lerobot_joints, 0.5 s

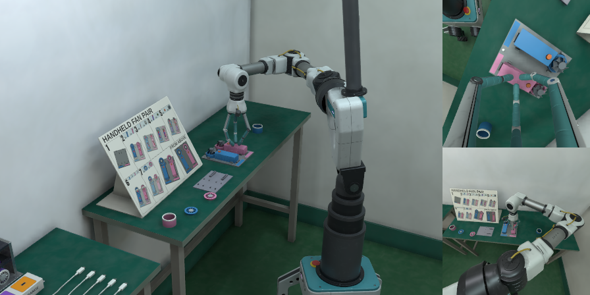R joints 77 82 -69 119 -92 92 -115, 413 -349 51, 0 0 -100, 87 -49 0, 16, tips 0 -14 200, 12 7 200, -13 7 200. Torso joints 243. Base. Camera 551 1823 1097, -3 -90 -44, -100 3 0
{"j1.pos": 77.4, "j2.pos": 82.4, "j3.pos": -68.6, "j4.pos": 118.7, "j5.pos": -92.3, "j6.pos": 92.0, "j7.pos": -115.1, "grip.pos": 9, "thumb_x.pos": 0.0, "thumb_y.pos": -14.3, "thumb_z.pos": 199.7, "index_x.pos": 12.3, "index_y.pos": 7.3, "index_z.pos": 199.8, "middle_x.pos": -12.7, "middle_y.pos": 7.4, "middle_z.pos": 199.6, "t1.pos": 242.8, "forward.pos": 0.0, "left.pos": 0.0, "turn_left.pos": 0.0}

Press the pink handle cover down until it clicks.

{"j1.pos": 76.7, "j2.pos": 82.3, "j3.pos": -69.2, "j4.pos": 118.3, "j5.pos": -92.9, "j6.pos": 90.8, "j7.pos": -115.5, "grip.pos": 9, "thumb_x.pos": 0.0, "thumb_y.pos": -13.8, "thumb_z.pos": 199.9, "index_x.pos": 11.9, "index_y.pos": 7.1, "index_z.pos": 199.7, "middle_x.pos": -12.4, "middle_y.pos": 6.8, "middle_z.pos": 199.0, "t1.pos": 242.7, "forward.pos": -0.1, "left.pos": 0.0, "turn_left.pos": 0.0}
